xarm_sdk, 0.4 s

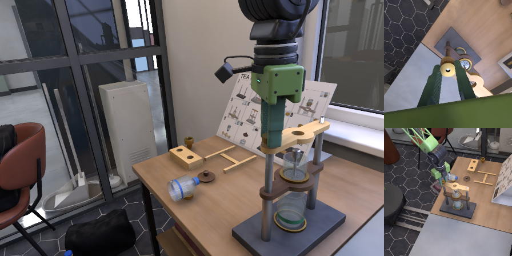R 943 -201 252, 0 0 -100, 55 84 0, 27. Base. Camera 625 -455 445, 49 79 -37, 83 -55 -8
arm.set_servo_cartesian([943.3, -200.9, 251.8, 180.0, -0.1, 146.9])
arm.set_gripper_position(222)
base.move(0.0, 0.0, 0.0)

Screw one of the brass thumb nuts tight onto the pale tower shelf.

arm.set_servo_cartesian([943.3, -201.0, 251.7, 180.0, -0.1, 109.6])
arm.set_gripper_position(182)
